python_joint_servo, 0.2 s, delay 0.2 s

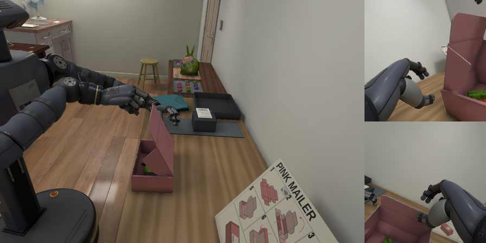R joints 88 40 -72 122 31 -64 79, 570 -25 1080, 52 39 -76, 78 15 61, 31, tips 15 24 124, 24 70 126, 7 70 125, -10 40 66, -21 39 59. L joints 38 55 -46 99 -69 4 153, 636 190 898, 52 -63 -58, -67 13 -73, 46, tips 15 -16 124, 24 -78 125, 7 -78 125, -10 -40 66, -22 -39 60. Torso joints 582. Base. Camera 790 -673 1428, -10 86 -50, 98 17 8
right.servo_j([1.539, 0.701, -1.264, 2.130, 0.542, -1.123, 1.381])
right.gripper.move(0.031)
right.move_thumb(0.015, 0.024, 0.124)
right.move_index(0.024, 0.070, 0.126)
right.move_middle(0.007, 0.070, 0.125)
right.move_ring(-0.010, 0.040, 0.066)
right.move_little(-0.021, 0.039, 0.059)
left.servo_j([0.657, 0.968, -0.809, 1.728, -1.202, 0.071, 2.666])
left.gripper.move(0.046)
left.move_thumb(0.015, -0.016, 0.124)
left.move_index(0.024, -0.078, 0.125)
left.move_middle(0.007, -0.078, 0.125)
left.move_ring(-0.010, -0.040, 0.066)
left.move_little(-0.022, -0.039, 0.060)
torso.move(0.582)
base.move(0.000, 0.000, 0.000)

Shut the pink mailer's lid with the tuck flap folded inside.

right.servo_j([1.537, 0.701, -1.264, 2.130, 0.541, -1.122, 1.384])
right.move_thumb(0.015, 0.025, 0.124)
right.move_index(0.024, 0.069, 0.125)
right.move_middle(0.007, 0.069, 0.125)
right.move_little(-0.021, 0.039, 0.060)
left.servo_j([0.700, 0.764, -0.599, 1.481, -1.275, 0.541, 2.443])
left.gripper.move(0.049)
left.move_thumb(0.015, -0.015, 0.124)
left.move_index(0.024, -0.080, 0.125)
left.move_middle(0.007, -0.079, 0.125)
left.move_ring(-0.010, -0.040, 0.065)
left.move_little(-0.021, -0.039, 0.060)
